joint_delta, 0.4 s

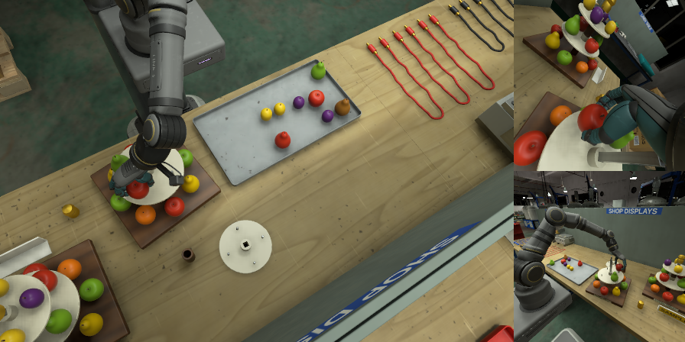R joints -15 39 -40 88 -15 56 90, 490 -217 160, -1 1 -100, -18 -98 -1, 43, tips 12 10 105, 18 66 105, 3 66 105. Torso joints 579. Base. Camera 833 -153 909, -30 24 -92, 51 86 6

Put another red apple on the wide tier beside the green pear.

R506517508503508485504485t501513498i500492499m500495499 B500500500
